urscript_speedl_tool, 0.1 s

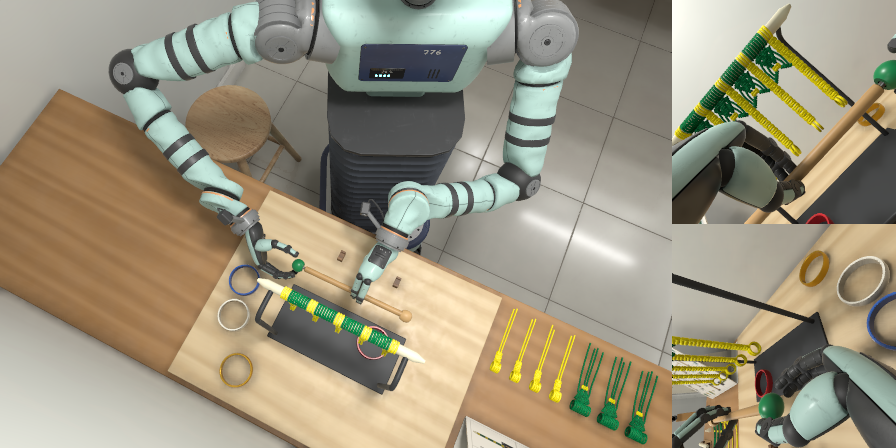R -92 960 219, 93 -12 -33, -16 70 -70, 34, tips 13 16 105, 18 62 105, 4 63 105. L 45 957 160, -25 83 -50, 39 56 73, 7, tips 14 -30 104, 17 -49 105, 4 -49 105. Base. Camera 1895, 0 95 30, 100 0 0

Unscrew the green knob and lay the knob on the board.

speedl(in_tool([0.001, 0.006, 0.024, 0.02, -0.02, -0.02]), a=5) # right
rq_move(148) # right
set_thumb([0.000, 0.000, 0.000]) # right
set_index([0.000, 0.000, 0.000]) # right
set_middle([0.000, 0.000, 0.000]) # right
speedl(in_tool([0.000, 0.000, 0.000, 0.00, 0.00, 0.00]), a=5) # left
rq_move(255) # left
set_thumb([0.000, 0.000, 0.000]) # left
set_index([0.000, 0.000, 0.000]) # left
set_middle([0.000, 0.000, 0.000]) # left
set_base([0.000, 0.000, 0.00])
